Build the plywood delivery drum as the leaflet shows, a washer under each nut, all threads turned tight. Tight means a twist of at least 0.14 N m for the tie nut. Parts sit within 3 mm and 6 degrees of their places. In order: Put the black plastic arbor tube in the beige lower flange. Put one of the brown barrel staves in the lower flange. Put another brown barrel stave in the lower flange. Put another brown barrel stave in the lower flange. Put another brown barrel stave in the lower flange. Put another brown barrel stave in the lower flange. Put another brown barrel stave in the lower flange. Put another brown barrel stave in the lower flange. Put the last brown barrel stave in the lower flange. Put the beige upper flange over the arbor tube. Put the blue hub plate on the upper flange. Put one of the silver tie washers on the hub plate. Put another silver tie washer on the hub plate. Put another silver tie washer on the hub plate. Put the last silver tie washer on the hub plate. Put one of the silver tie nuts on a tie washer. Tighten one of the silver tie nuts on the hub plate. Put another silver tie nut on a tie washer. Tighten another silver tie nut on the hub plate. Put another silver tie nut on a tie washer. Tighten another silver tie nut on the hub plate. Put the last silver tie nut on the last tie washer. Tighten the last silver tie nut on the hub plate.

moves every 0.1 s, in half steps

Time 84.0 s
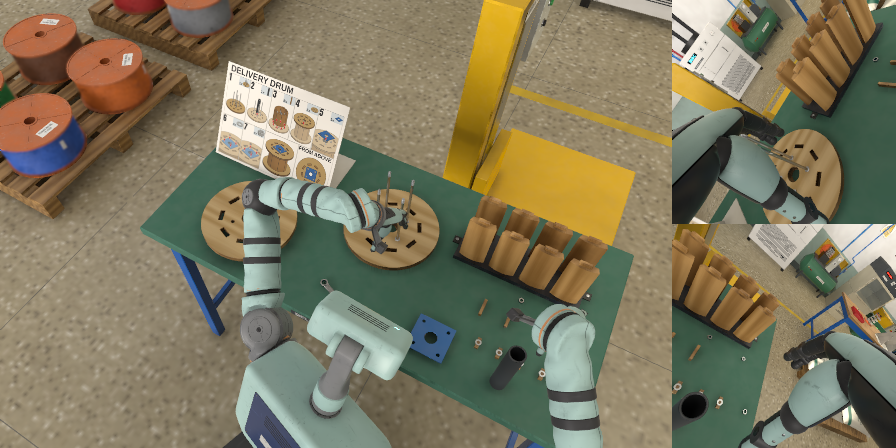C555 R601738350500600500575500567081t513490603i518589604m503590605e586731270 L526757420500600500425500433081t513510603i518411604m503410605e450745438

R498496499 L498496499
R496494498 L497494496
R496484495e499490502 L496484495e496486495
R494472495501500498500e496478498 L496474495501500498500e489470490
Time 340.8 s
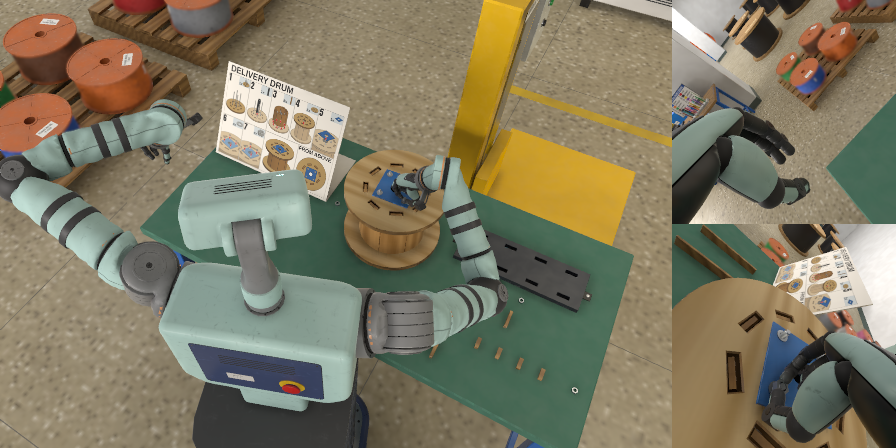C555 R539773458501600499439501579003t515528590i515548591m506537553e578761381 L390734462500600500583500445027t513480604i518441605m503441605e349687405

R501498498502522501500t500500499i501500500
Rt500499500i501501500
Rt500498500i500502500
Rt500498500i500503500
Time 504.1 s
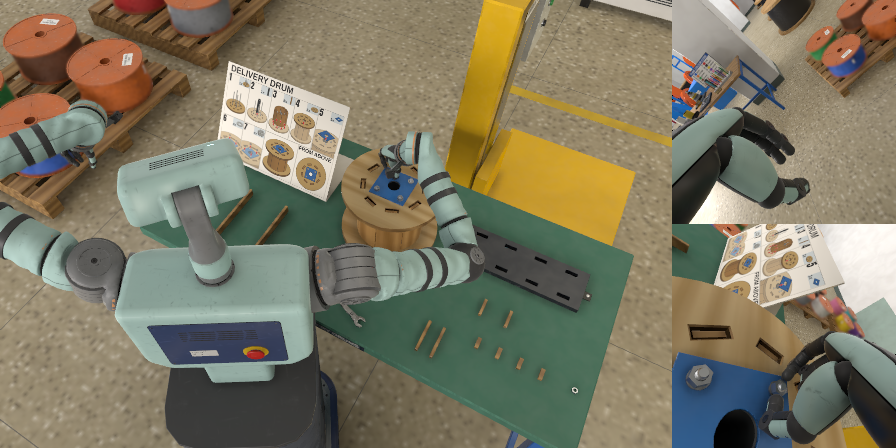C555 R530773483500600500453500588012t514522590i514555592m505537554e566751398 L346734458500600501593500463027t513480604i518441605m503441605e318687393

R498496499500490500500i500501500m500500505
R498496499500474500500m500500505
R498498499500442500500
R499500497500408500500m500500503
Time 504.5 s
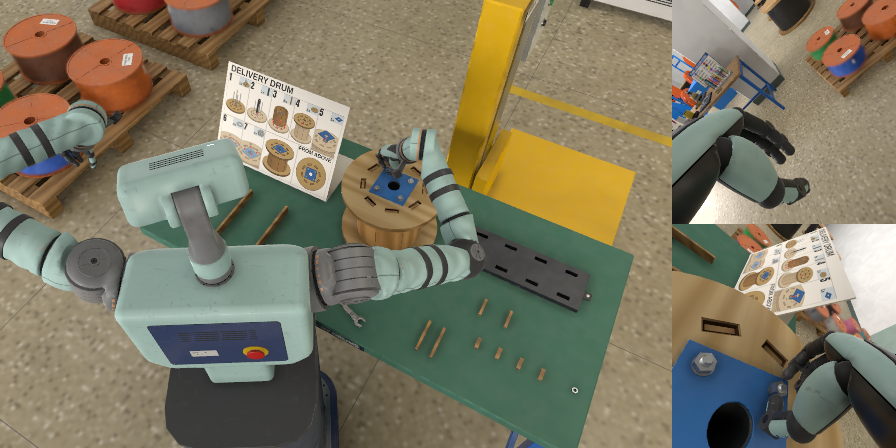C555 R530773483501600500434500575011t514523591i514556592m505537561e566749400 L346734458500600501593500463027t513480604i518441605m503441605e318687393

R498498499500392500500
R498496499500388500500m500500501
R498496499500386500500
R497494496500386500500
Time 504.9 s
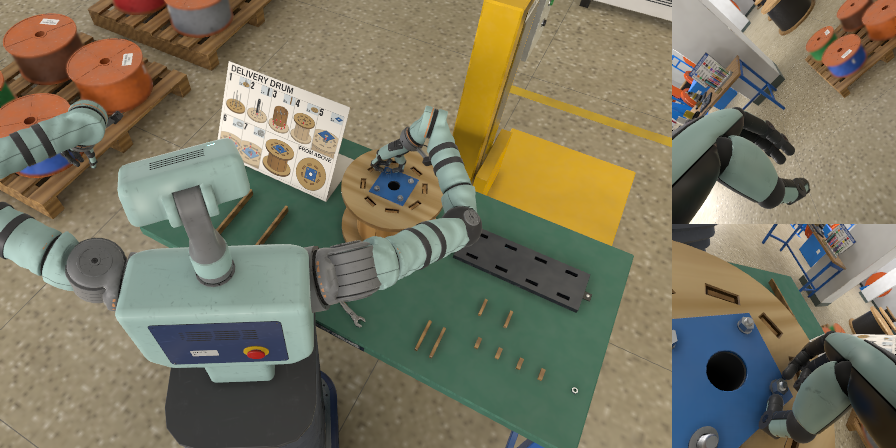C555 R530774483500600500400500500011t514523591i514556592m505537562e563736415 L346734458500600500593500463027t513480604i518441605m503441605e318687393

R496494495501386498500
R497494496501388498500
R498494495499388497500
R498496495500386496500
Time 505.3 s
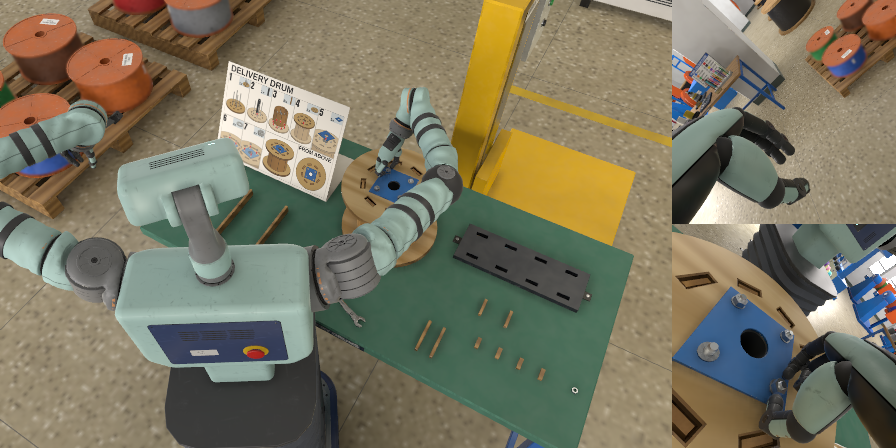C555 R529773483499600501435500424011t514523591i514556592m505537562e552722432 L346734458500600500593500463027t513480604i518441605m503441605e318687393

R500496496500386496500
R500496496499386497500
R500498496499384497500
R501498494500384496500e487468507
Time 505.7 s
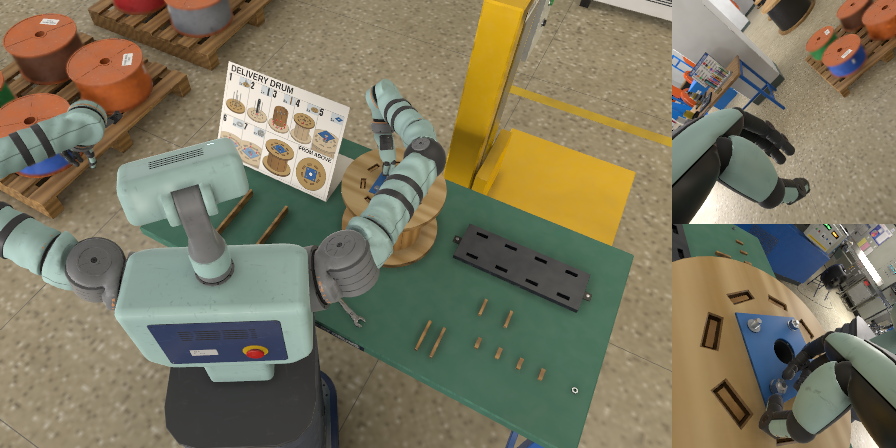C555 R529773483499600501517501401011t514523591i514556592m505537562e543710439 L346735458500600500593500463027t513480604i518441605m503441605e318687393

R503498495500386496500
R502498496501386498500
R502498496500386500500
R502498496498388499500
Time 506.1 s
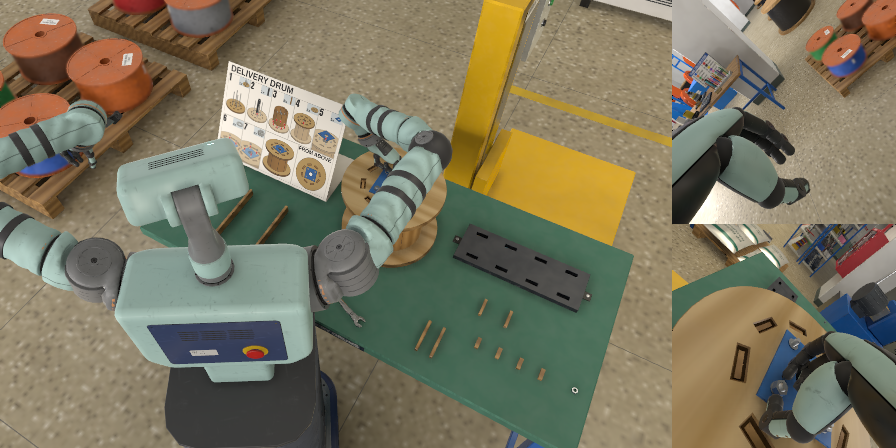C555 R530773482500600501587500451011t514523591i514556592m505537562e546703436 L346734458500600500593500463027t513480604i518441605m503441605e318687393

R504498497500388500500
R503498499500388500500
R503498499500388500500
R503496499500390500500t500501500i500499500
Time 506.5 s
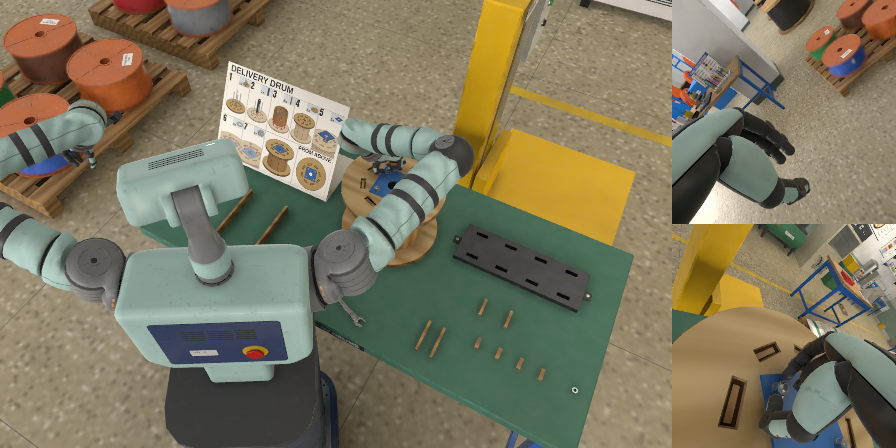C555 R530773483501600500594500535011t514523591i514556592m505537562e556698426 L345734458500600500593500463027t513480604i518441605m503441605e318687393

R503496499502390501500t500502499i500498499
R503498499501390503500t500500499i500499500
R501496498501424503500t500504499i500495500
R501496498502470501500t500504500
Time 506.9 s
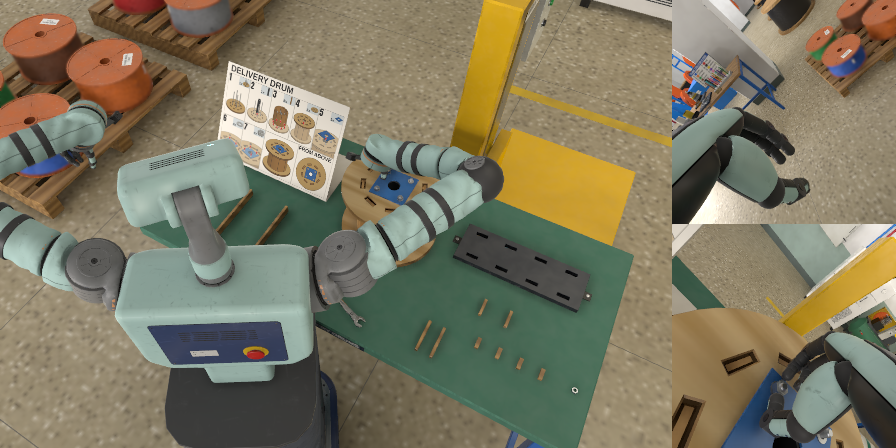C555 R530773483501600500544500590009t514524590i515554592m505537562e566698412 L346734458500600501593500463027t513480604i518441605m503441605e318687393

R502498501502496501500i500495500
R500498500499506502500i500497500
R500498500499534502500t500498500
R501498498502574501500t501507496i502491495m500500499
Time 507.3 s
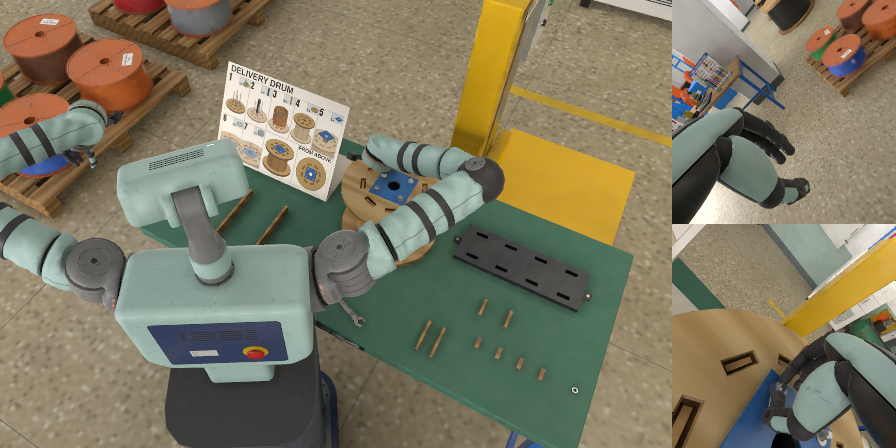C555 R530773483500600500551500586004t514527591i515550592m505537562e565698413 L346734458500600500593500463027t513480604i518441605m503441605e318687393

R499498497500600500500t503516490i504484489m500500497
R497498496500608500500t503520488i504482487
R496496498501608498500t502518490i504483488m500500497
R496496498501610498500t502519490m500500497
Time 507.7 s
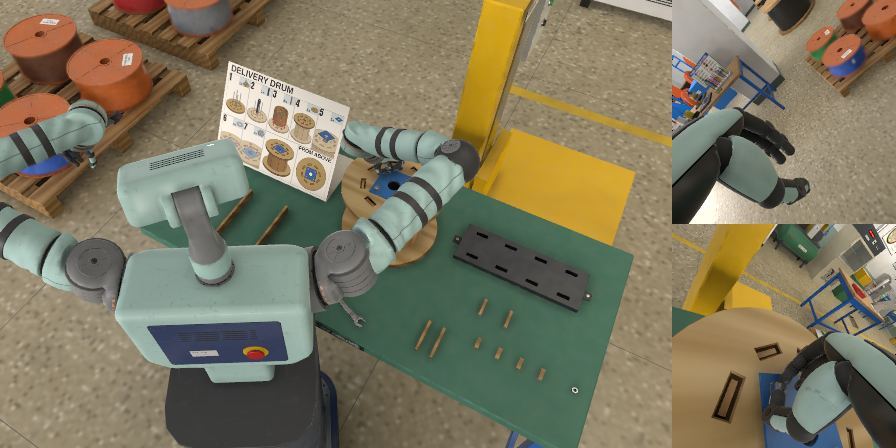C555 R530773482500600500597500525003t515528590i515549592m506537559e555699427 L346734458500600501593500463027t513480604i518441605m503441605e318687393

R498496499500610500500t502517491i504484489
R497498501500608500500t501514492i503485491m500500497
R497498501500608500500t501511494i502488493
R497498501500608500500t501509495i502489494m500500498
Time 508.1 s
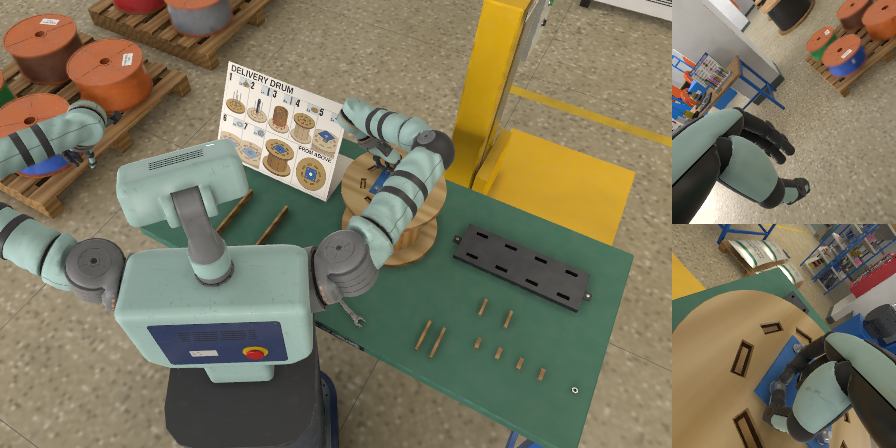C555 R530773482500600500589500454003t515528590i515549592m506537556e545703436 L346734458500600501593500463027t513480604i518441605m503441605e318687393

R497498501500608500500t501507497i500491495m500500498
R499498502500608500500t502505497i497493495m500500498
R497498501500608500500t501504498i500493496e499544502
R497498501501608498500m500501499
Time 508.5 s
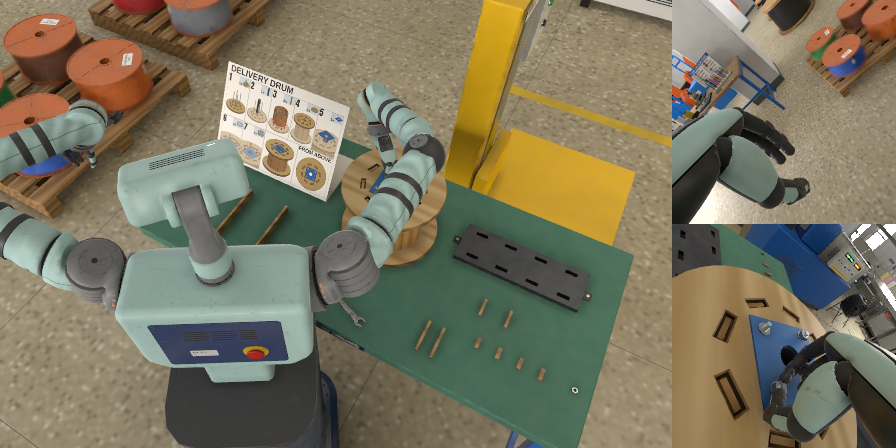C555 R529773483500600500517500401003t515528590i515550592m506537554e543711439 L346734458500600501593500463027t513480604i518441605m503441605e318687393

R498498499500608500500t501504498m500501499
R497498501502608501500t501506498i502491495
R500500500500608500500
R500500500499608502500t499507497i502490494e550562451
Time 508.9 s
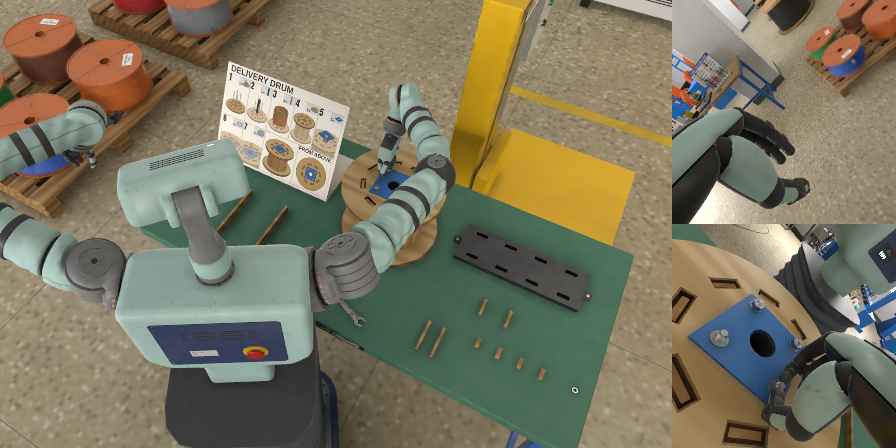C555 R529773483501600501448501415003t516528590i515550592m506538553e550721433 L346734458500600501593500463027t513480604i518441605m503441605e318687393

R503498499501578503500
R501498498501532503500t500508496i502490494
R501498498
hold
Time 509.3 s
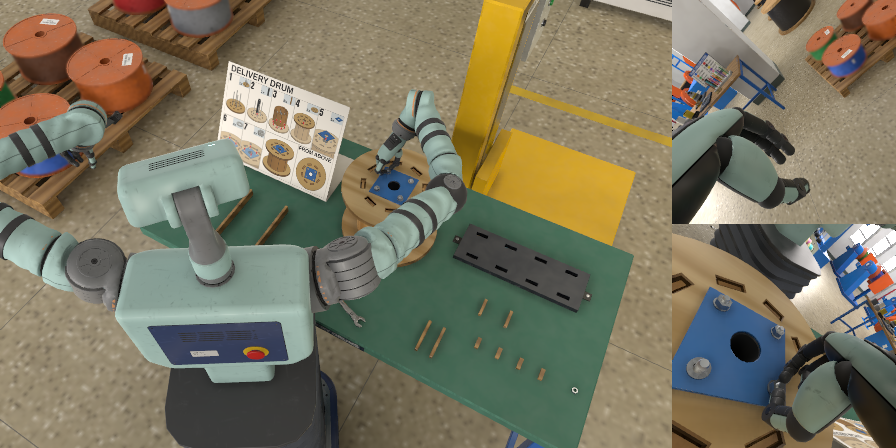C555 R529773483500600501416501446003t516528590i517549592m506538553e556727427 L346734458500600501593500463027t513480604i518441605m503441605e318687393

Rt500507497
R500500496500494500500t500503499i500495498
R500500496500486500500t500499500i499500500
R500500496500460500500t500499500i499502500
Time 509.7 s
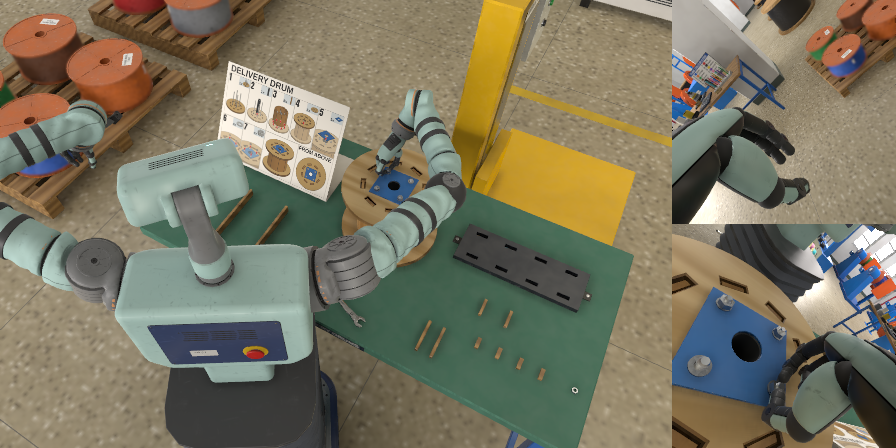C555 R529773483500600501419501442003t515528590i517549592m506538553e555727428 L346734458500600501593500463027t513480604i518441605m503441605e318687393

R498500495500428500500t500498500i500503500
R497498496500412500500t500497500i500503500
R497496496499408497500t500499500i500501500
R498496495499406497500t500499500i500501500
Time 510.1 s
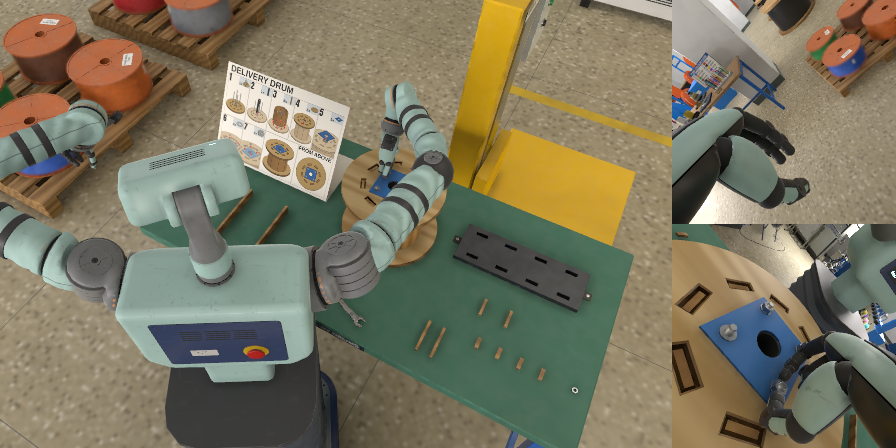C555 R529773483500600501468501405008t515525590i517552592m506538553e547717436 L346734458500600500593500463027t513480604i518441605m503441605e318687393

R500496496501408498500t500501501i500502500m500499502
R502494496500436500500i499502500m500499506
R500496496498472499500t499500501m500498506
Ri498500500m500499506
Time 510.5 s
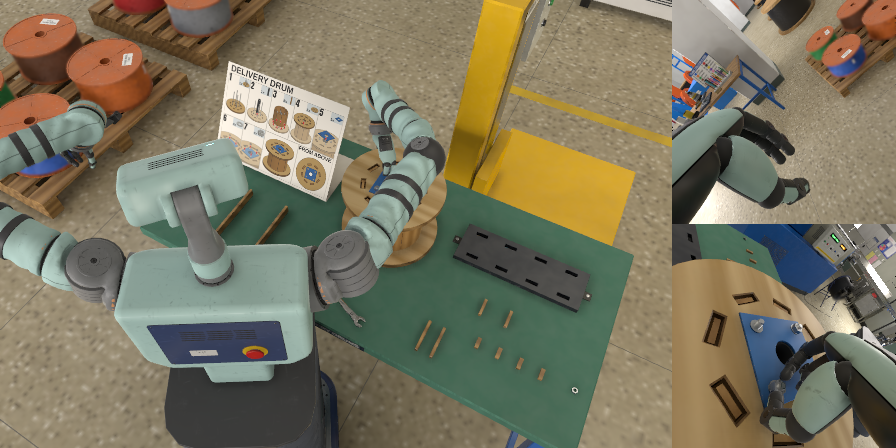C555 R529773482500600500515500401007t515525590i516554592m506536558e543711438 L345734458500600501593500463027t513480604i518441605m503441605e317687393

Rm500500504
Rm500501503
hold
Rt500504500i501496500
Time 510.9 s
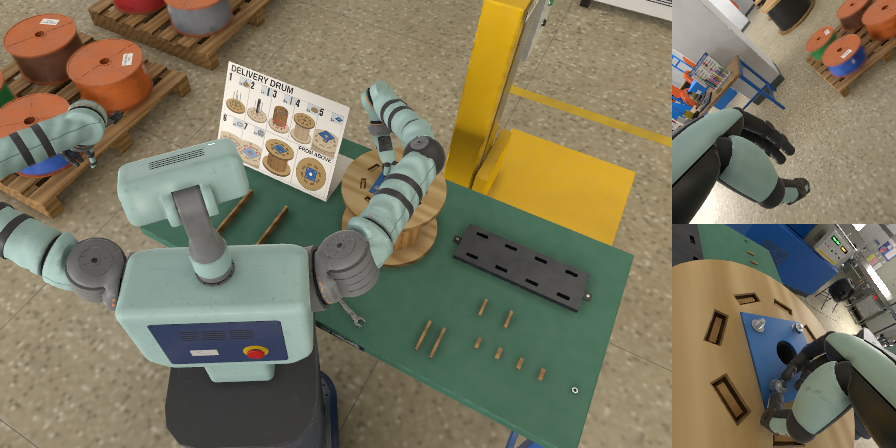C555 R529773482500600500515500401008t515525591i515554592m506537562e543711439 L346734458500600500593500463027t513480604i518441605m503441605e318687393

R502496496502502501500i501494500
R503496495t500504500
R502498496500502500500t500498500
R502498496500508500500t501505496i501494496
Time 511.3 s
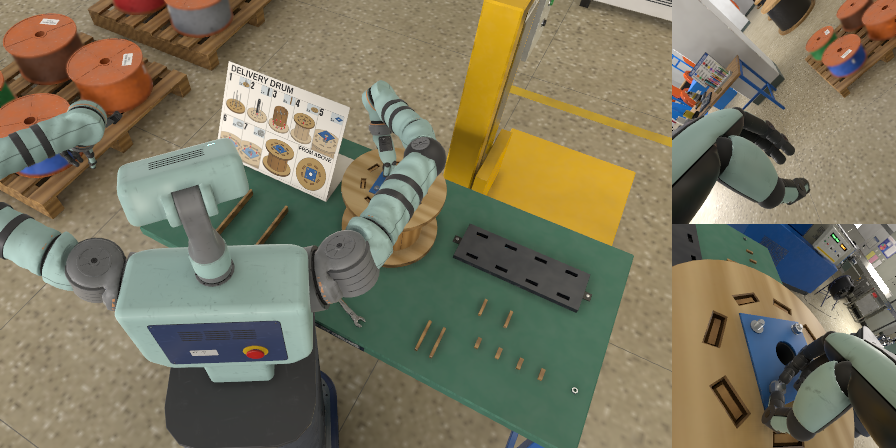C555 R529773482500600500513500401004t514526591i515549592m506537562e543711438 L346734458500600501593500463027t513480604i518441605m503441605e317687393

R499498497500526500500t502514492i503487491m500500498
R499498497500544500500t503521486i504481485m500500497
R501498498500552500500t503521487e511530492
R501498498500554500500t503523486i505480485m500500497
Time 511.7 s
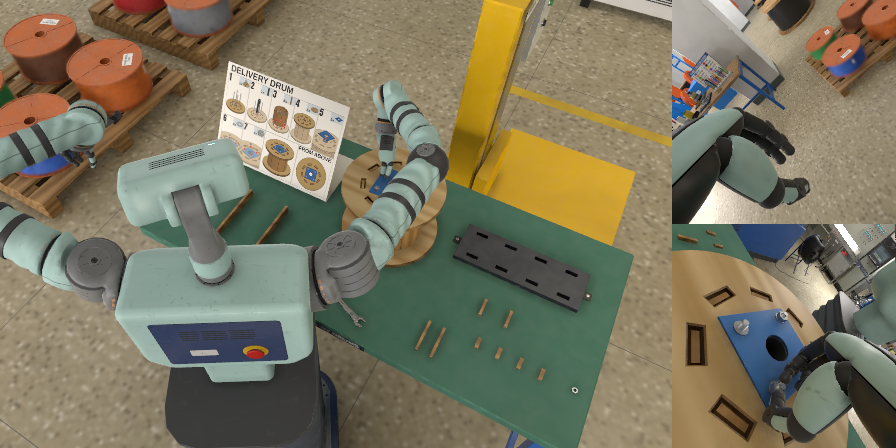C555 R529773482500600500480500402003t514528590i516549592m506537559e545715437 L346734458500600501593500463027t513480604i518441605m503441605e318687393

R501498498500554500500
R502498496500556500500m500500497
R502498496502554501500i505479484
R502498496502550501500
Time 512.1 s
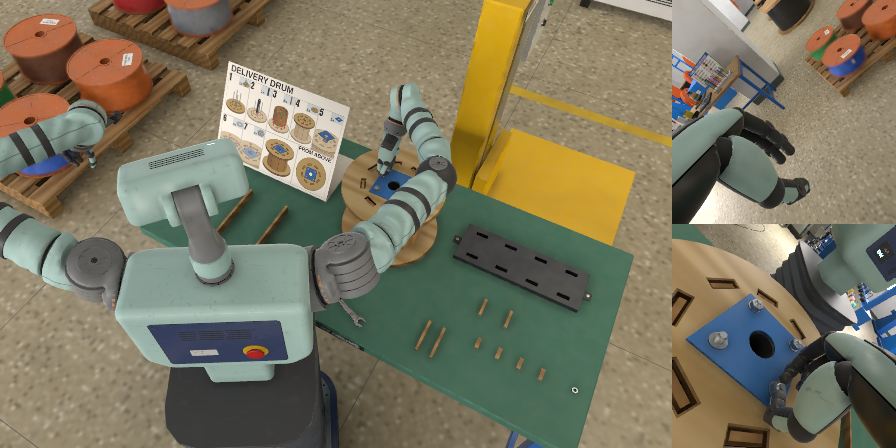C555 R529773483500600501442501419003t514528591i515549592m506537556e550721433 L346734458500600500593500463027t513480604i518441605m503441605e317687393

R502498496500540500500t504522485m500500498
R502500496500532500500
R502500496500528500500
R502498496500526500500m500501498
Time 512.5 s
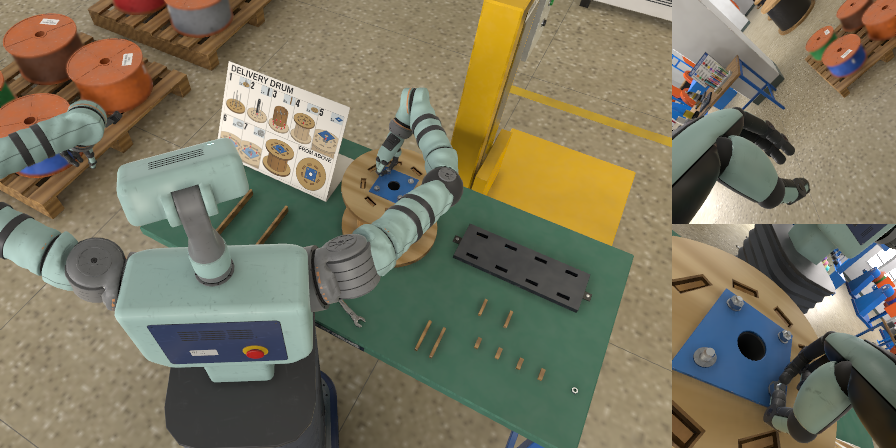C555 R529773483501600500424501435003t514528591i515549592m506537554e554725429 L345734458500600500593500463027t513480604i518441605m503441605e317687393

R502498496502526501500
R502500496502528501500
R502500496500528500500
R502498496500528500500
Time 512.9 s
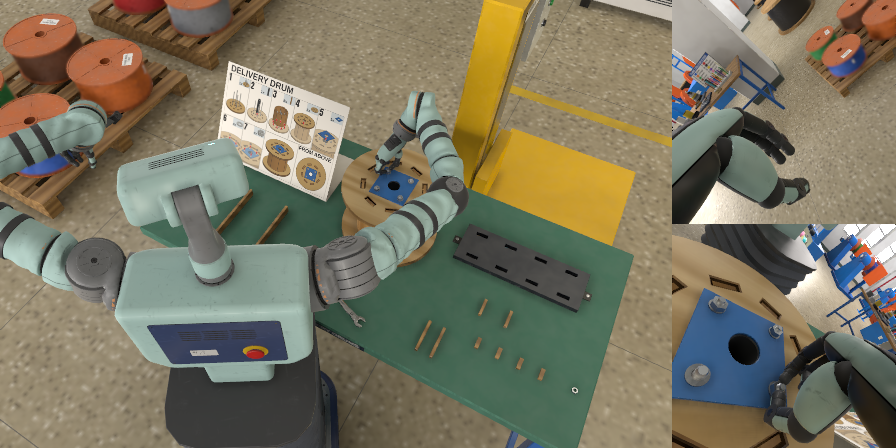C555 R529773483501600500412501453003t514528591i515549592m506538553e557728426 L346734458500600501593500463027t513480604i518441605m503441605e317687393

R502498496502526501500
R502500496502526501500
R502500496500528500500e509524482
R502498496500528500500
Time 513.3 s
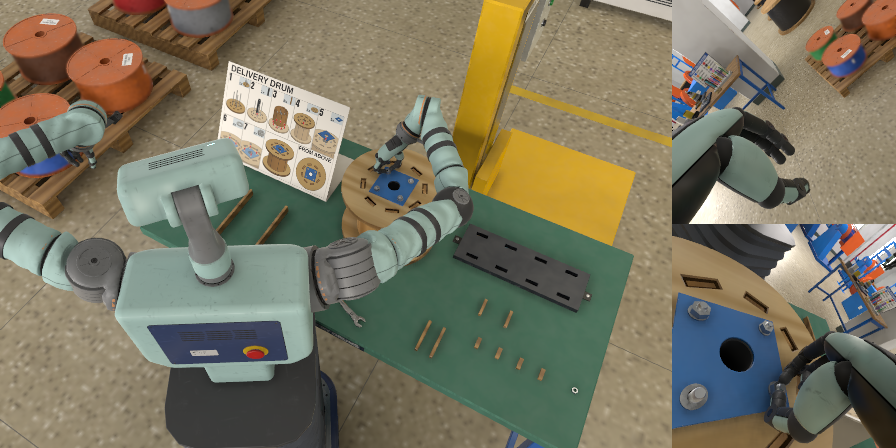C555 R529773483501600500404501472003t513528591i515549592m506538553e559732421 L346735458500600500593500463027t513480604i518441605m503441605e317687393

R502500496500528500500
R502500496502526501500
R502498496502526501500
R502500496500528500500
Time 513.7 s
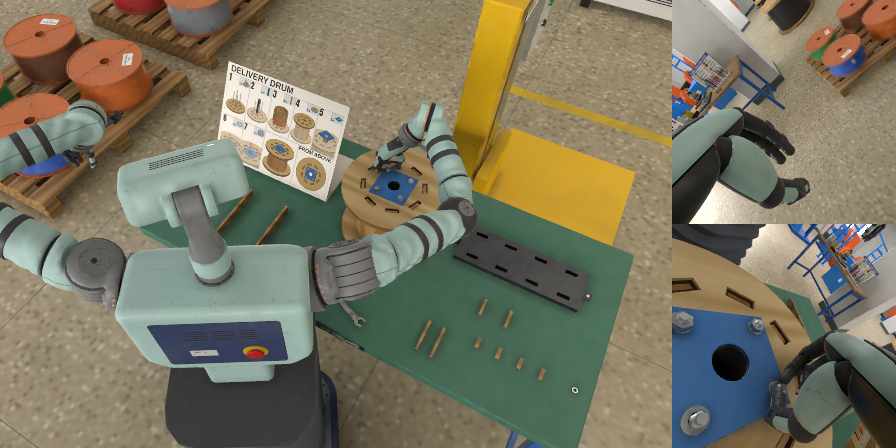C555 R529773483500600500400500492003t513528591i515549593m506538553e562736417 L346734458500600501593500463027t513480604i518441605m503441605e318687393

R500500496500524500500
R500500496500522500500
R502500496500522500500
R502500496500520500500
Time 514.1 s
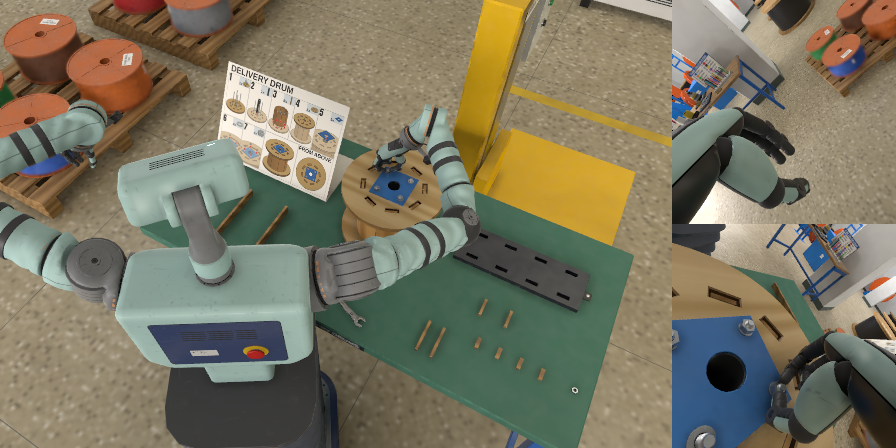C555 R529773483500600500400500509003t512528591i515549593m506538553e563739413 L346734458500600500593500463027t513480604i518441605m503441605e318687393

R502500496502520501500
R502500496502520501500
R502500496500514500500
hold
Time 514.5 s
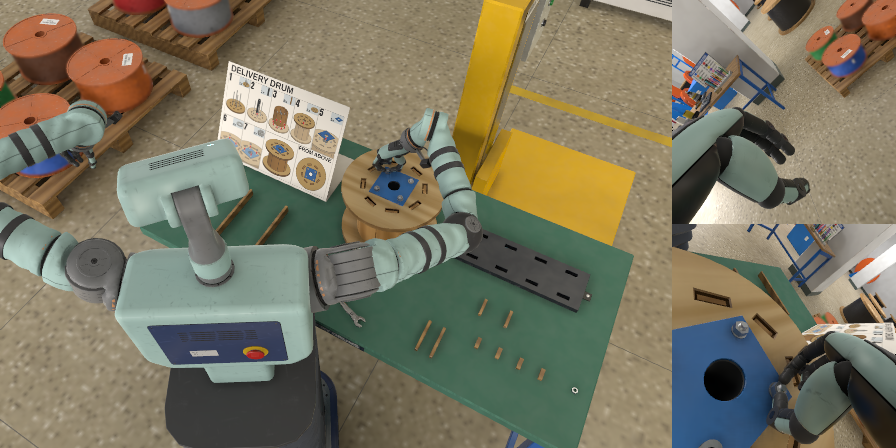C555 R529773483500600500402500520003t511528591i515549593m506538553e564741410 L346734458500600501593500463027t513480604i518441605m503441605e318687393

hold
R501500498501510498500t508523484
R502500496500516500500
R502500496500516500500e497520487
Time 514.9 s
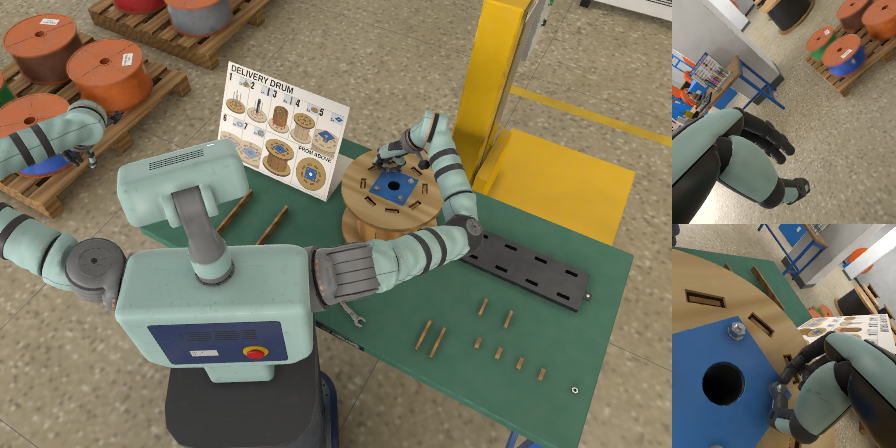C555 R529773483500600500404500528003t511528591i515549593m506538553e565741409 L346734458500600500593500463027t513480604i518441605m503441605e318687393

R502500496500518500500
R502500496500518500500
R500500496503516499500
R500500496503510499500
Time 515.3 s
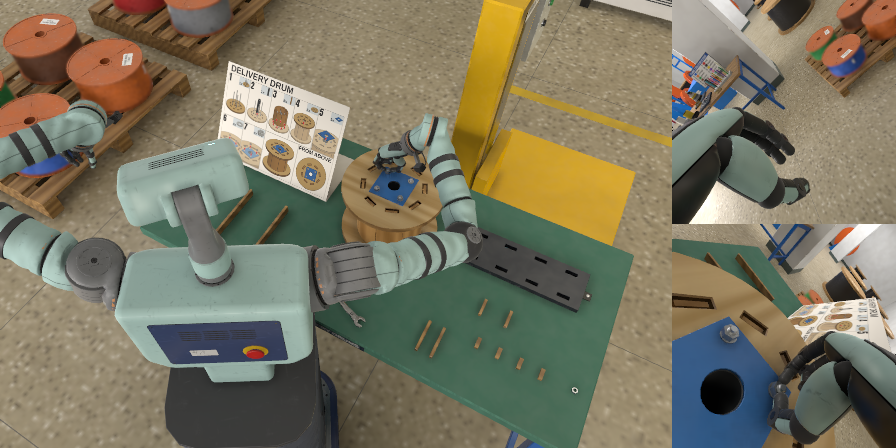C555 R530773483500600501408500539003t510528591i515549593m506538553e565745407 L346735458500600500593500463027t513480604i518441605m503441605e318687393

hold
hold
R501500498500498500500t508518489i504483488
R501500498500492500500t503507497i501493497
R499500497500468500500t500499500i500501500
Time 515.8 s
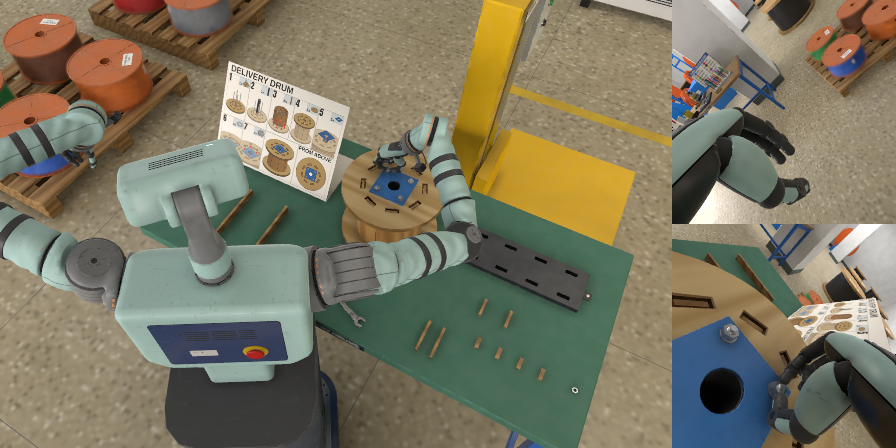C555 R530773483500600501407500537003t511528591i515549593m506538553e565744407 L346734458500600501593500463027t513480604i518441605m503441605e318687393

R499500497500442500500t499498500
R499500497501432498500t499498500i500503500
R499498497501436498500t500499500i500501500
R499496497500462500500t500496500i500504500
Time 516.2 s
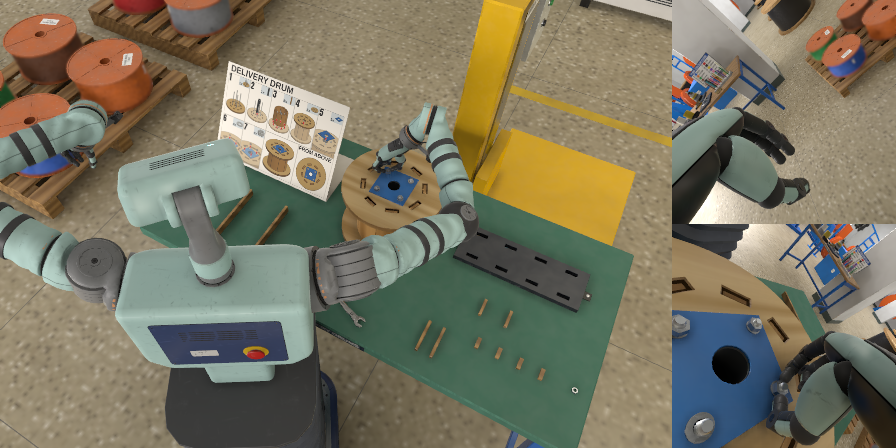C555 R530773483500600501400500491006t510526591i515551593m506538553e562736417 L346734458500600500593500463027t513480604i518441605m503441605e318687393

R499496497500490500500t504504500i500496499m500499510
R499496497501502498500t504506500i500494499
R501496498501506498500t504504500
Rt502502498i501495498m499500502
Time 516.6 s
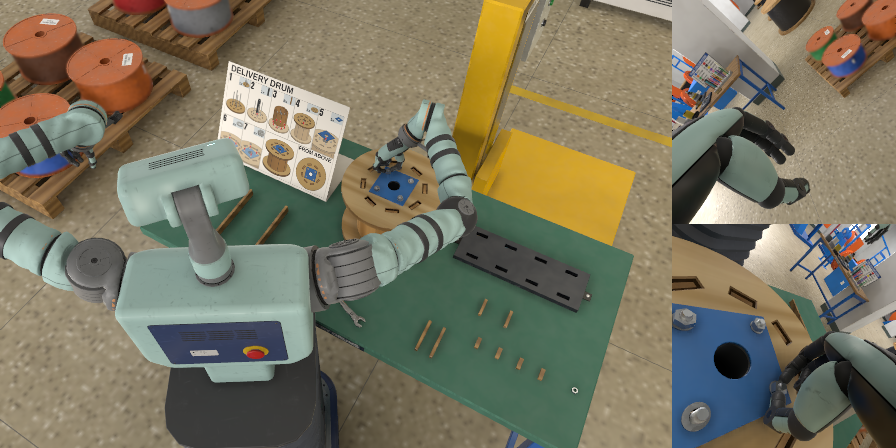C555 R529773483500600501401500488004t513527592i515550593m506537562e561736417 L346734458500600501593500463027t513480604i518441605m503441605e317687393

R499498497500504500500t502511493i503487491m500500498
R501498498500510500500t503519487i505480484
R501498498500516500500t503521486i505479483m500500497
R502496496500518500500t503522486i505478483m500500497
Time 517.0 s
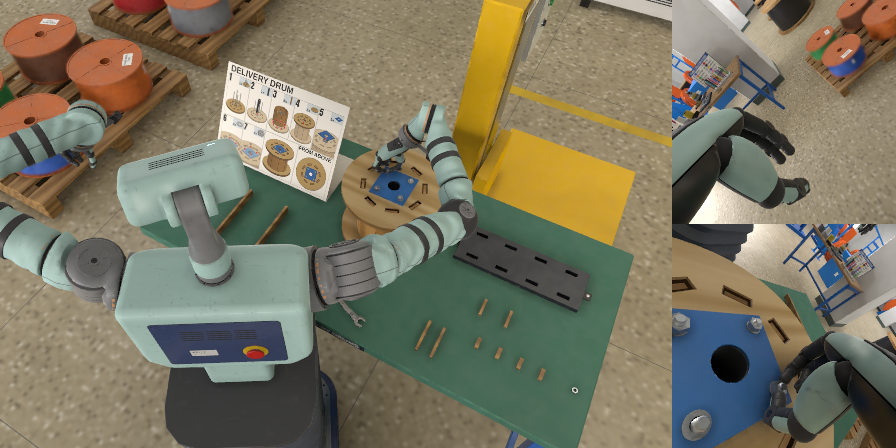C555 R529773483501600500400501496003t513528590i515549592m506537560e562737416 L346734458500600500593500463027t513480604i518441605m503441605e318687393

R502496496500518500500t504522486
R501496498500520500500i505478482m500500497
R501498498502520501500
R501498498502520501500t505520487i505479483m500500497
